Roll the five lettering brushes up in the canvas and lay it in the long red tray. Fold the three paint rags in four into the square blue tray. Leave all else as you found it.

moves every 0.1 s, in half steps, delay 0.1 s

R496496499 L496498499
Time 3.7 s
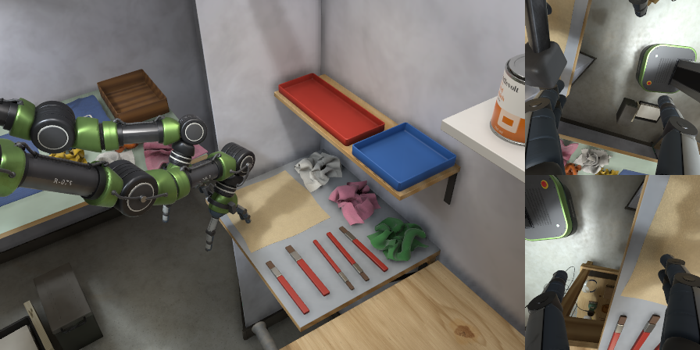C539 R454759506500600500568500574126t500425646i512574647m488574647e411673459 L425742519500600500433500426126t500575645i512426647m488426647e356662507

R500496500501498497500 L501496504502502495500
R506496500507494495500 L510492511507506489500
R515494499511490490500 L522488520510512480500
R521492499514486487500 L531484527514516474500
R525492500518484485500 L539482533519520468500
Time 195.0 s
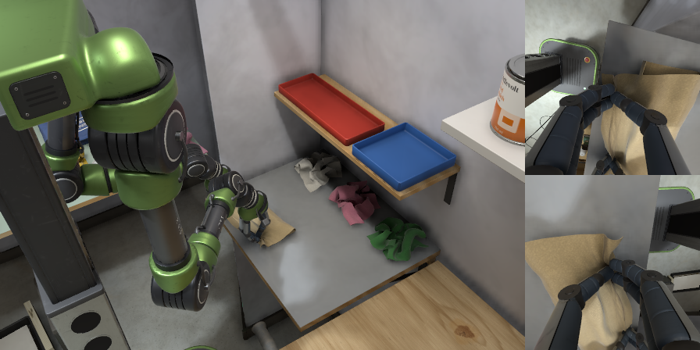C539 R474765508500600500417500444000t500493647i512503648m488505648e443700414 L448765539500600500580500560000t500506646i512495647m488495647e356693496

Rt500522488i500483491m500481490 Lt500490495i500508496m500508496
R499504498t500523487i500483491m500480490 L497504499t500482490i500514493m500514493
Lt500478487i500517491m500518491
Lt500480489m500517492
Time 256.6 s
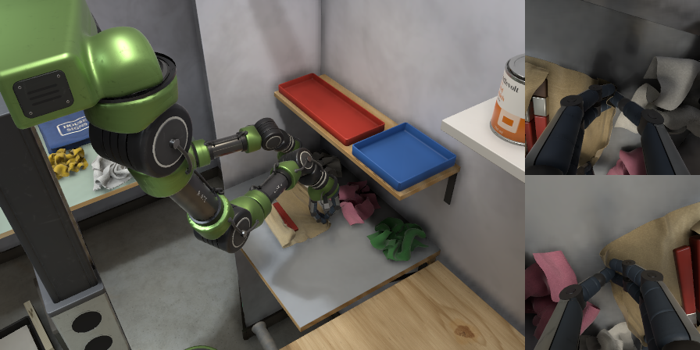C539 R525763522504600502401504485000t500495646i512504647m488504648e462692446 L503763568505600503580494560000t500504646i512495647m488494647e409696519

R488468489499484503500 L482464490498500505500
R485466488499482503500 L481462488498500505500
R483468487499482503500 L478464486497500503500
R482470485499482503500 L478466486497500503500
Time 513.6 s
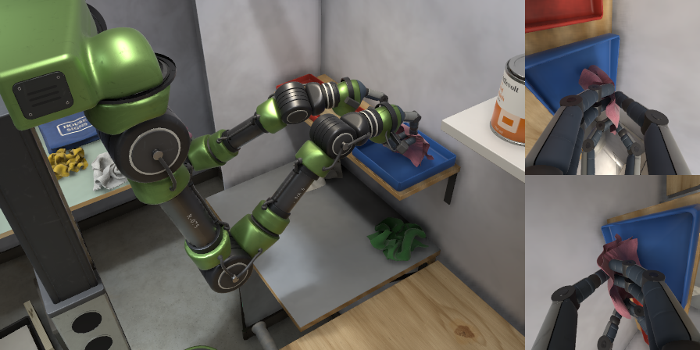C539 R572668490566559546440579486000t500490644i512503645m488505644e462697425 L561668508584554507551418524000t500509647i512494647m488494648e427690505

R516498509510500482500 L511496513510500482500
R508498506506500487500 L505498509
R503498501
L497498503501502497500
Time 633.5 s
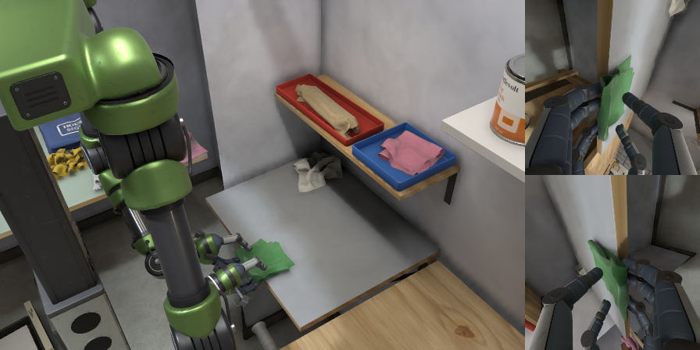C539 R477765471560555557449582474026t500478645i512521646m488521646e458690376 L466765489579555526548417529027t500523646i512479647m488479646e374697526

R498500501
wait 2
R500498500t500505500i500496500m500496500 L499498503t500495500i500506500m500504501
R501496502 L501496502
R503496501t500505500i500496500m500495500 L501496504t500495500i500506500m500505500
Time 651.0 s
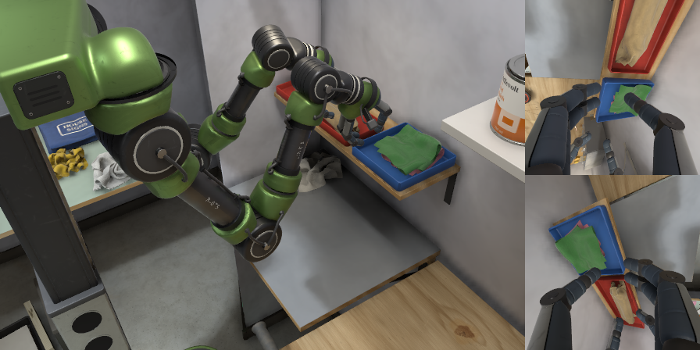C539 R541662483526593527409533476032t500475646i512524646m488524646e475690438 L525661514539592505571466561033t500525646i512476647m488475647e437684504

R407542494503512509500 L387534516492474501500
R421560504505512515500 L400552529486474503500
R433574513507512521500 L412566539482474502500
R443582520509512525500 L420576545478474503500
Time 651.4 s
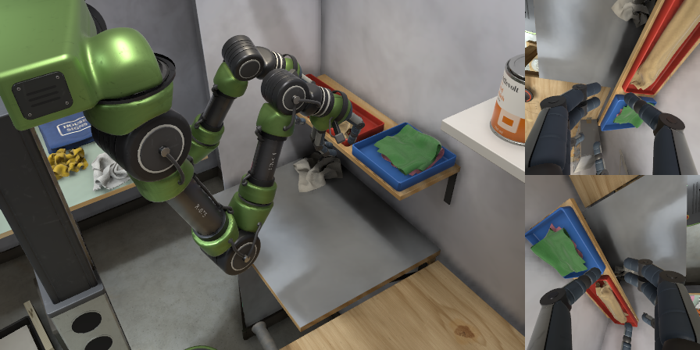C539 R528670483522593528405528483032t500475646i512524646m488524646e464695433 L508668517538592505562471573033t500525646i512476647m488475647e425691505

R446586521509512525500 L424580548476472504500
R446586521509512525500 L425582547476472504500
R445586519510512524500 L425582547476472504500
R446586521510512524500 L425580545476474504500
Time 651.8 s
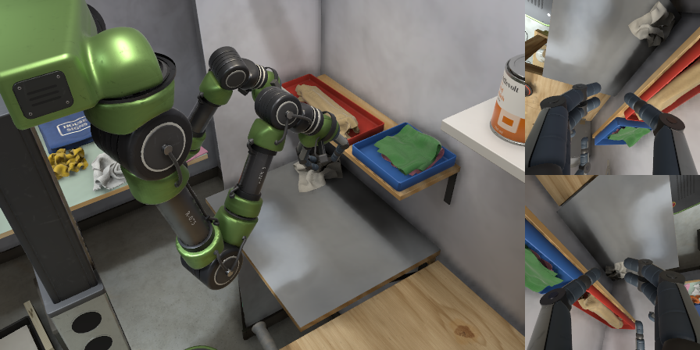C539 R519684487512594532402515491032t500475646i512524646m488524646e455698426 L496682525536593498550482584033t500525646i512476647m488475647e409697509

R447588523510512524500 L425580547476474504500
R452588527512512521500 L428582549477472502500
R463590534510512518500 L434586548479468501500
R479588543512514511500 L449592548484464497500
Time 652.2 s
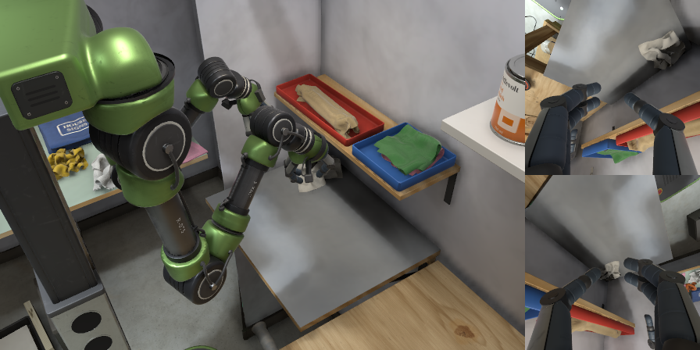C539 R511700492502593538400502499032t500475646i512524646m488524646e447699419 L484697533537593490535496594033t500525646i512476647m488475647e393699509

R490588550511516507500 L467594545489460493500
R500586555511516502500 L484596544494458489500
R503586556510516499500 L496594544497456486500
R505586557512516498500 L502594542499456485500
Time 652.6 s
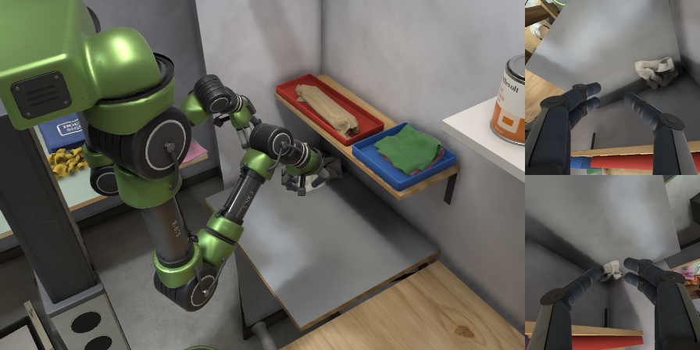C539 R511712500503591542400500507032t500475646i512524646m488524646e444700416 L481710540542590495515499599033t500525646i512476647m488475647e380699507

R505586557512516498500 L502592542501456485500
R505584557512516498500 L502592542501456485500
R505584557512516498500 L504592541502456487500
R505580556510516499500 L503588539502458487500
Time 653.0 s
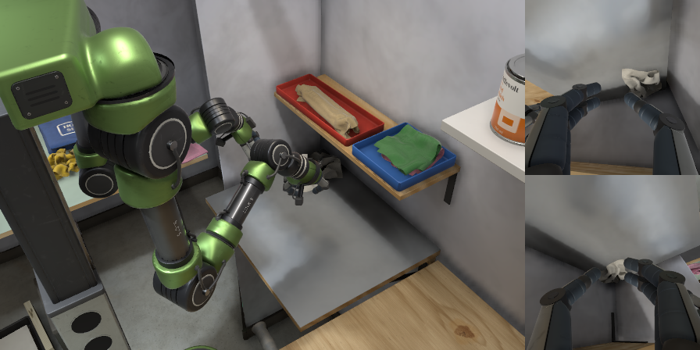C539 R512726510508588547401500516032t500475646i512524646m488524646e445699416 L482725547549587506490499600033t500525646i512476647m488475647e375699506

R503574552510514499500 L504582537502462487500
R503562544508512499500 L504568530500468489500
R501548534508510497500 L502552523501474491500
R500530519 L500532513
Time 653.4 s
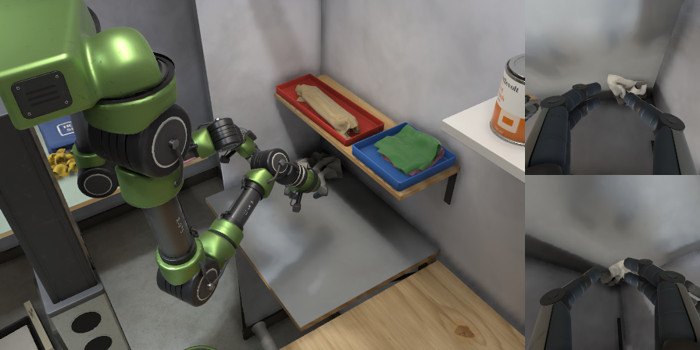C539 R513737518512585551403500523032t500475646i512524646m488524646e446699419 L483737553553583516471500596033t500525646i512476647m488475647e376699506

hold
L498504501
L497500499500498500500
hold
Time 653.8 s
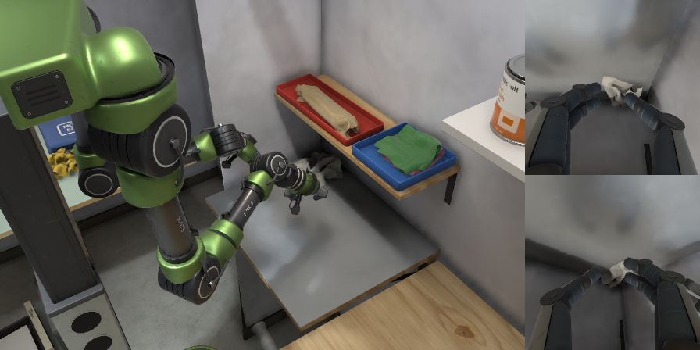C539 R513739519514585551403500525032t500475646i512524646m488524646e446699419 L483739554553583518468499595033t500525646i512476647m488475647e376699506

hold
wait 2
L499498498
R499498498 L501498496
hold
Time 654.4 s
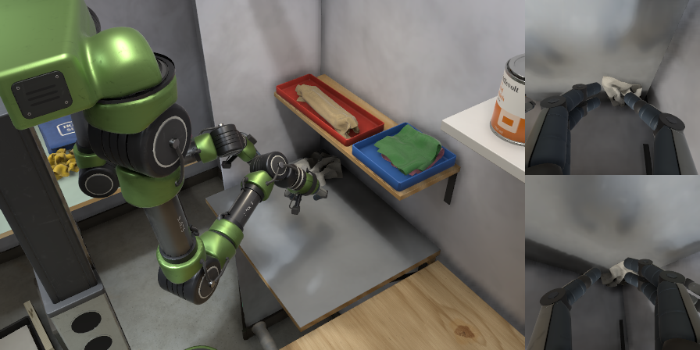C539 R513739519513585551403500525032t500475646i512524646m488524646e446699420 L483739554553583519467500595033t500525646i512476647m488475647e376699506

hold
hold
hold
R499504509497494497500 L494500496501506502500
R499508522494486494500 L487500494502512506500
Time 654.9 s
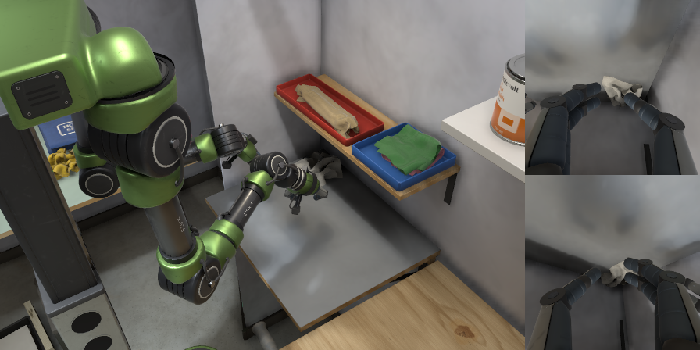C539 R513739519513585551403501524032t500475646i512524646m488524646e446699420 L483739554553583518468499595033t500525646i512476647m488475647e376699506

R498512537490476491500 L478500491503520509500
R498516547487470488500 L473502488504524511500
R498518554485468486500 L469502485505528513500
R498520556484466484500 L469502483505528513500
